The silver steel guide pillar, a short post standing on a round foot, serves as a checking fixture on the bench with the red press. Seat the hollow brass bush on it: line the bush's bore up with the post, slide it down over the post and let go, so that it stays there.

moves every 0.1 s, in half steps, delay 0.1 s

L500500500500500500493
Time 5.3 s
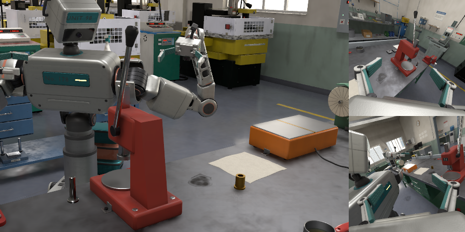C517 R361567624598510515513519403144e270636642 L505563635473529408404492526144e540624712

L505510493
L516522484502498500486
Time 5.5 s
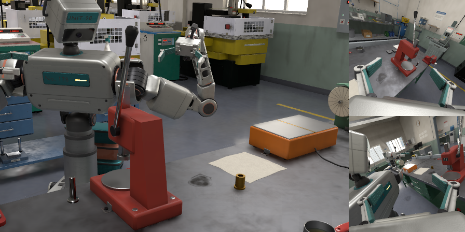C517 R361567624598510515513519403144e270636642 L505563635473529408404492526144e540624712

L531542471504494500500
L544558459504492498493
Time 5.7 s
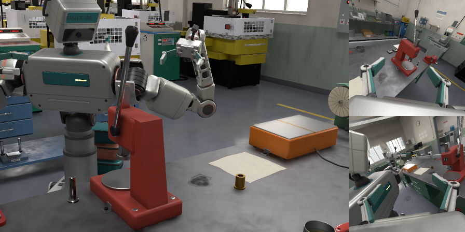C517 R361567624598510515513519403144e270636642 L507566633474530408403492525130e538627713

L555572448506490497500e469540527
L564582439508486497493e469538525
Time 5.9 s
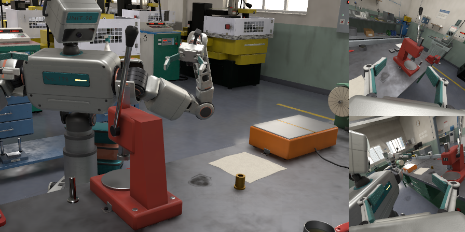C517 R361567624598510515513519403144e270636642 L510570630476531408403493523123e537628714

L569590434512484497500e473530525
L571594432514480497493e476524525
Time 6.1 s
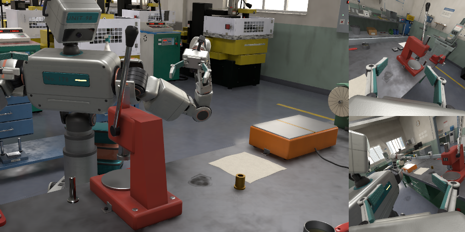C517 R361567624598510514512519403144e270636642 L517579623480534408402493518116e533633718

L571596432514480497500e480516522
L571598430513478495493e486510516
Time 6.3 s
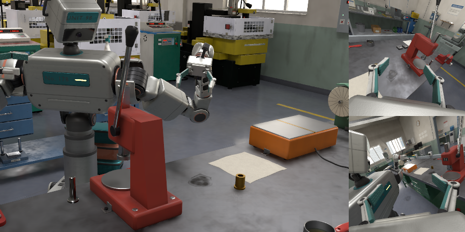C517 R361567624598510514512519403144e270636642 L523587618485538409401493513110e531635719

L571598430513478495500e491504511
L571596432513476495493e497500506
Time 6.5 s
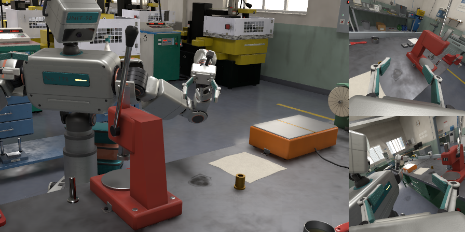C517 R361567624598510514512519403144e270636642 L529595611491542409400494507103e530636720

L571596432515476494500e504496500
L569596432515476494493e509492491
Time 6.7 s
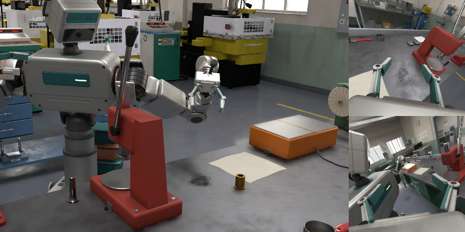C517 R361567624598510514512519403144e270636641 L533601607496544410400495502096e530636721

L567598430513478495500e510494485
L567598430514480497493e514496478
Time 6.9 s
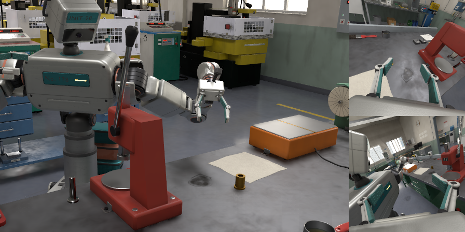C517 R361567624598510514512519403144e270636641 L541611600504549413400496494089e531635719

L565598429512480497500e515496472
L565598429510482497493e516496464
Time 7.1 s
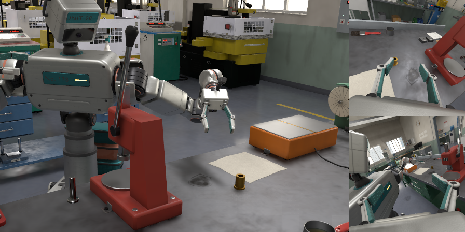C517 R361567624598510514512519403144e270636641 L545617595507552415401497490082e532635718

L561596429508484497500e514502462
L555592432508488497500e514506460
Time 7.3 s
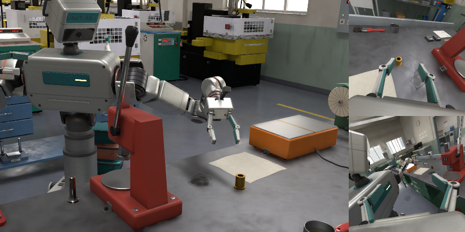C517 R361567624598510514512519403144e270636642 L551628588513554417401498484076e534635714

L546582439e510510461
L536572446e509504471
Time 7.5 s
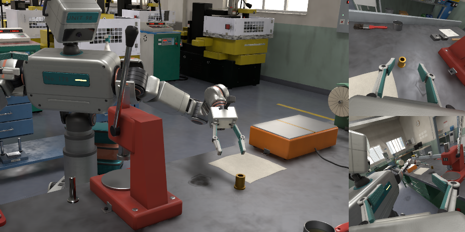C517 R361567624598510514512519403144e270636642 L554633584515556418402499482076e534635712

L526554457e510494481
L517540470500498498500e511486491
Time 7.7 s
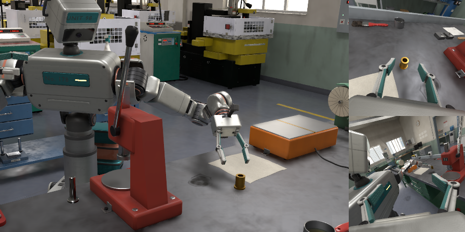C517 R361567624598510514512519403144e270636642 L557639579515556419402499481076e535636710

L508524483e508488497
L503512492
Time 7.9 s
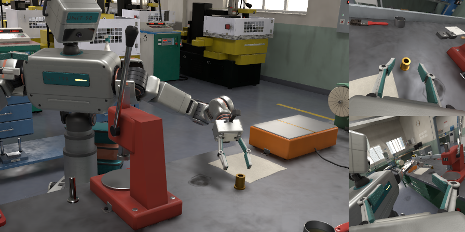C517 R361567624598510514512519403144e270636642 L559643577516556419402500481076e536635708

hold
hold
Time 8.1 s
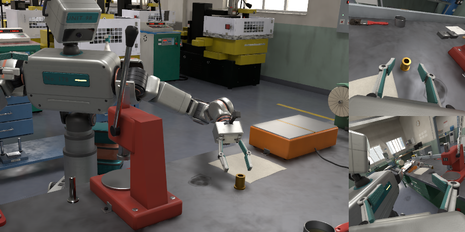C517 R361567624598510515513519403144e270636642 L559643576516556419402500480076e536634708

hold
L500502498500500500497
L503514490
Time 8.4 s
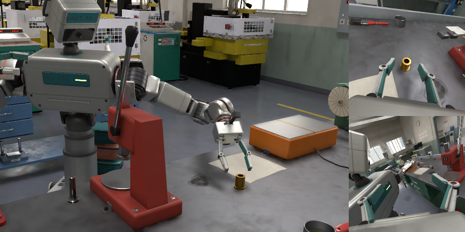C517 R361567624598510515513519403144e270636642 L559644576516556419402500480076e536634708

L506528477500500500492
L508540465
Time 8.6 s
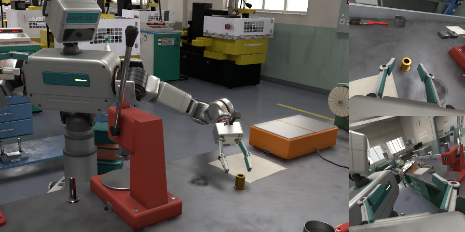C517 R361567624598510515513519403144e270636642 L559645575516556419402500480069e536634708

L509544457500500500495
L509540457
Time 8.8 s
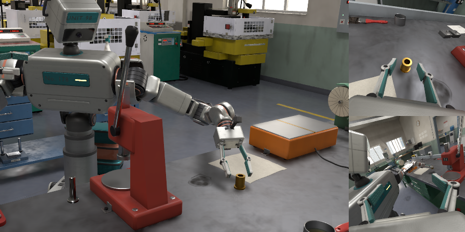C517 R361567624598510515513519403144e270636642 L560648572516556419402500480064e537635706

L508532461500500500494
L505522473
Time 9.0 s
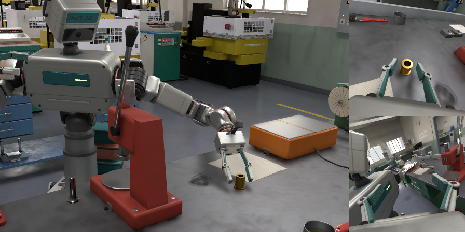C517 R361567624598510515512519403144e270636642 L561652568516556419402500480057e538635702

L504510481
L501506492
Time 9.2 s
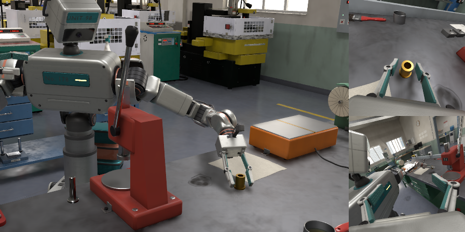C517 R361567624598510515512519403144e270636642 L561653566516556419402500481057e538635701

hold
hold
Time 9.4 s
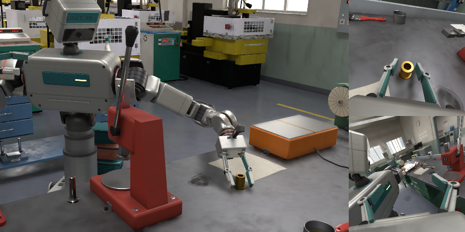C517 R361567624598510515513519403144e270636642 L561654565516556419402500480057e538635700

L500500500500500500460
L500500500500500500460
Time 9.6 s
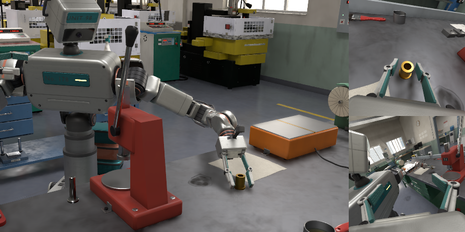C517 R361567624598510515513519403144e270636642 L561654565516556419402500480055e538635700

L500500500500500500460
L500500500500500500464
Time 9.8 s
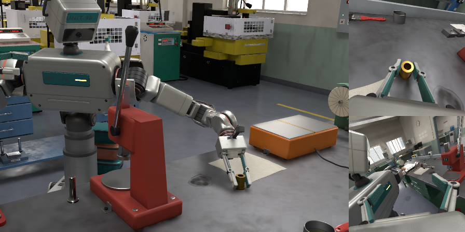C517 R361567624598510515513519403144e270636642 L561654565516556419402500480031e538635700

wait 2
L492488503
L482474504
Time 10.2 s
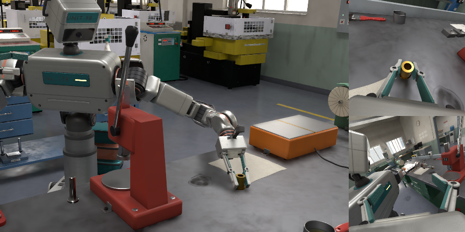C517 R361567624598510515513519403144e270636642 L561654565516556419402500480031e538635700

L461462508502498500500
L437456513504496500500
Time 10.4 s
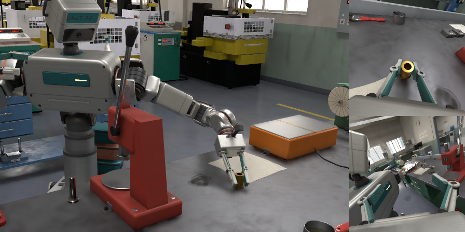C517 R361567624598510515513519403144e270636642 L558651566516556419402500480031e539633701

L412456520510492501500e514474497
L392456524514490500500
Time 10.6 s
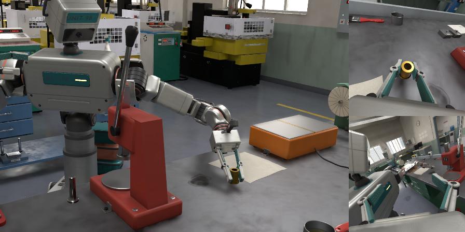C517 R361567624598510515513519403144e270636642 L552647567518558420402501478031e540632701

L378458527520486502500e541416467
L370462528524484501500e553380446
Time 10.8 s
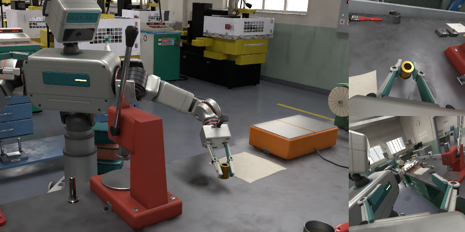C517 R361567624598510515513519403144e270636642 L545645569520561423403501476031e541630700

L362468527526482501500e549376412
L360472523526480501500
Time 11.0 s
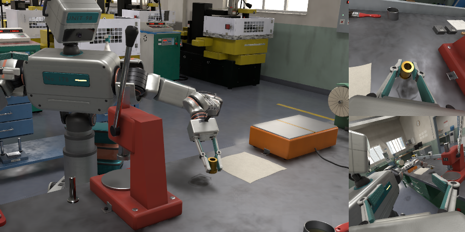C517 R361567624598510515513519403144e271636641 L534641571523566428404503471031e545621697

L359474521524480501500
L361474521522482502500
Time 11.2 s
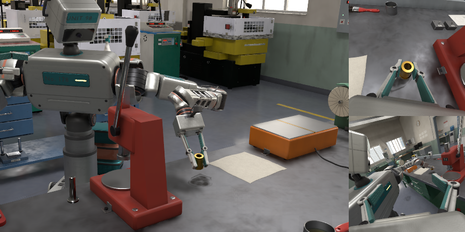C517 R361567624598510515513519403144e270636641 L522639573527571435406505466031e548611688

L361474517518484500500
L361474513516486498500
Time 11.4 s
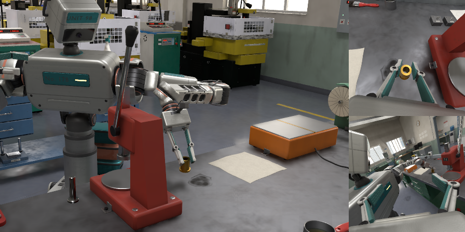C517 R361567624598510515513519403144e270636641 L511637575530574440408507461020e550602676

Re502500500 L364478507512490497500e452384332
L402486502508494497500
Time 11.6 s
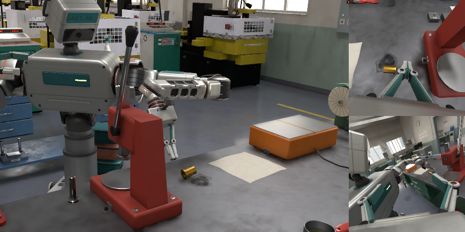C517 R361567624598510515513519403144e271636641 L496634576534577445410509458000e546588655

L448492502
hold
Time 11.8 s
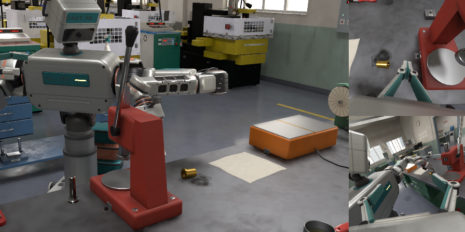C517 R360567624598509515513519403144e271636641 L490633576535577447411511457000e543582647

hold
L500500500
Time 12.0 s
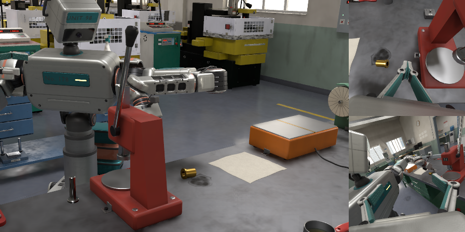C517 R361567624598510515513519403144e271636641 L489633576535577447411511456000e543582647

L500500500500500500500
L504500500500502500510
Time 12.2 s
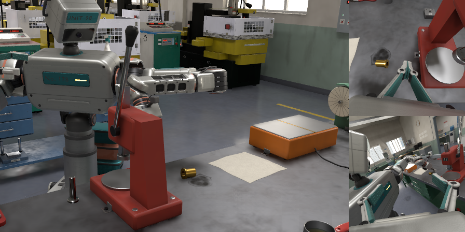C517 R360567624598510515513519403144e271636641 L489633576535577447411511457000e543582647

L515498494500508500508
L527496493500516502514
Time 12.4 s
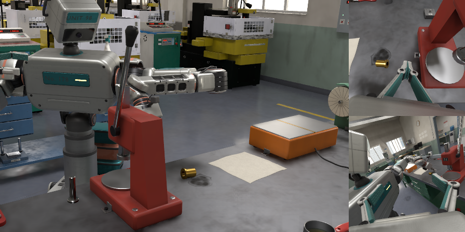C517 R361567624598510515513519403144e271636641 L490633576535577447410511457000e543582647

L540494496500526502500
L546494501500534502514
